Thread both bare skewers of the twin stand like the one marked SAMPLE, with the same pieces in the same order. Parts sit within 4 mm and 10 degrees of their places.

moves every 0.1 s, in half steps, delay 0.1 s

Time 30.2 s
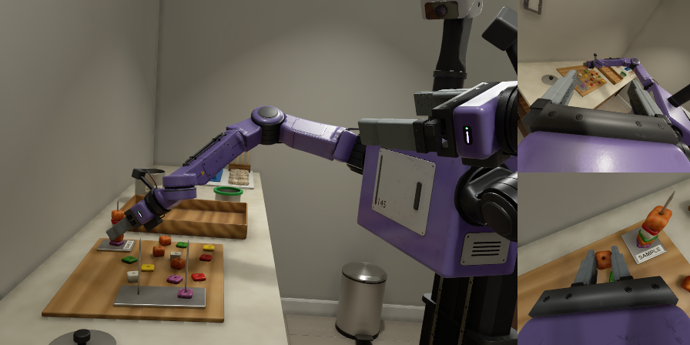C511 R421599524424564513517500599029e510527577 L540509386441509580574467559094e635553366

R596452417500484500500
R596452417500482500500
R596450417500482500500
R596450417501482498500
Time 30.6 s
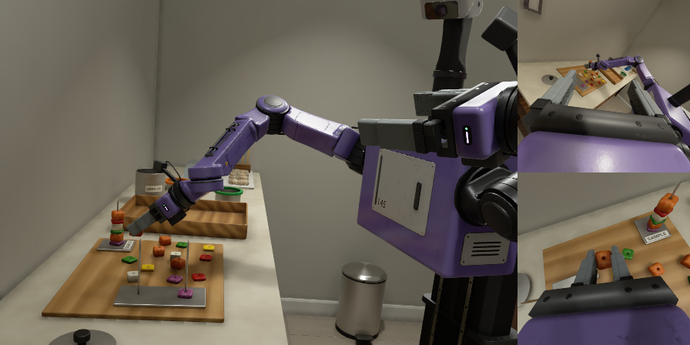C511 R437591510423564506507500600029e512520576 L539509386441509580574467559094e635553366

R597452415501484498500
R597454415500484500500
R597460415500484500500
R595468419500484500500
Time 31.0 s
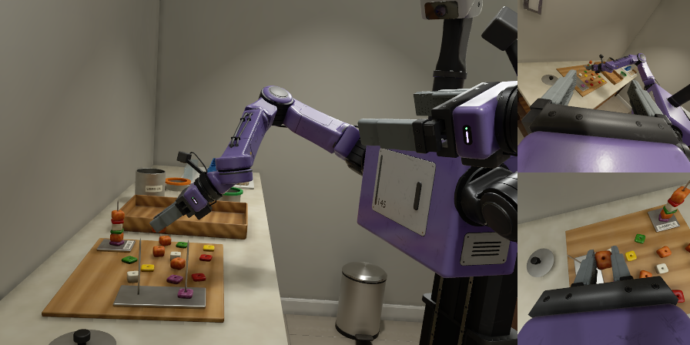C511 R455582495423564497496500600029e513513571 L539509386441509580574467559094e635553366

R582484431500488500500
R564496445500490500500
R538504467
hold
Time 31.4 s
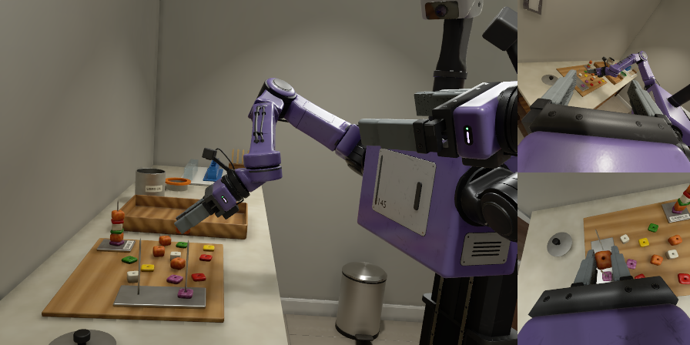C511 R466580485423564493490499600029e512510565 L540509386441509580574467559094e635553366

hold
hold
hold
R500502500
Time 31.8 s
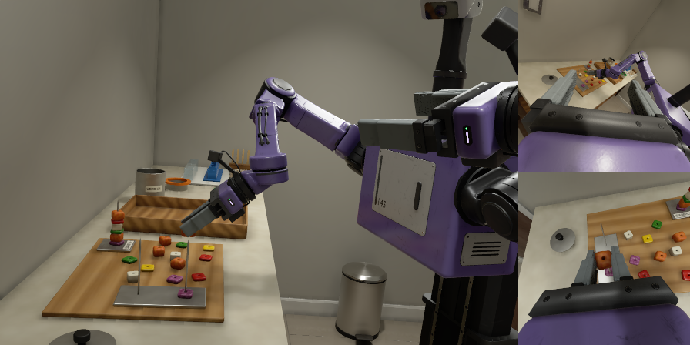C511 R467580484424564492490500599029e512510564 L539509386441509580574467559094e635553366

R502506501
R502514501
R501522503
R500526500
